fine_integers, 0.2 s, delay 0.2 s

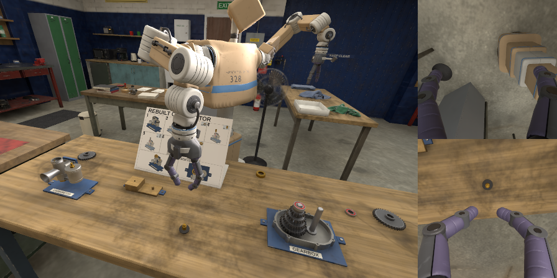R 349 -599 195, -1 0 -100, 93 36 -1, 26, tips 0 -21 146, 0 21 147. L 327 390 392, 0 0 -100, 0 -100 0, 126, tips 0 75 146, 0 -74 147. Base. Camera 679 -868 544, -61 66 -44, 72 69 5
34913,-59905,19473,-17732,-25858,43,2580,0,-2143,14590,0,2097,14663,32678,38950,39249,-31409,-14,55,12610,0,7453,14603,0,-7407,14654,0,0,0

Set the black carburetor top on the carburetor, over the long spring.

34771,-59896,15930,-17014,-26329,21,2618,0,-2149,14589,0,2177,14661,32594,38936,39285,-31414,-9,13,12610,0,7453,14603,0,-7407,14654,-2,1,2
